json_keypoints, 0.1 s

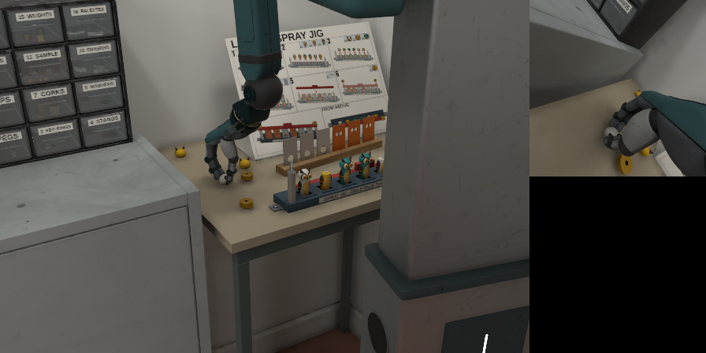R 449 239 24, 1 -2 -100, 85 52 0, 16, tips 16 31 124, 24 61 125, 7 63 125. Base. Camera -693 450 551, 88 -23 -42, -26 -96 -2
{"arm": {"points": [448.1, 242.0, 143.9, 434.0, 229.9, 24.0, 465.0, 249.0, 23.9], "thumb": [15.9, 30.6, 124.0], "index": [23.5, 60.9, 124.9], "middle": [6.7, 63.1, 125.2]}, "base": [0.0, 0.0, 0.000]}

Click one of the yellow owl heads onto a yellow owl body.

{"arm": {"points": [442.0, 218.2, 161.3, 430.6, 209.2, 41.3, 455.8, 223.1, 41.3], "thumb": [16.0, 35.3, 123.2], "index": [23.6, 59.0, 124.9], "middle": [5.7, 59.6, 124.3]}}
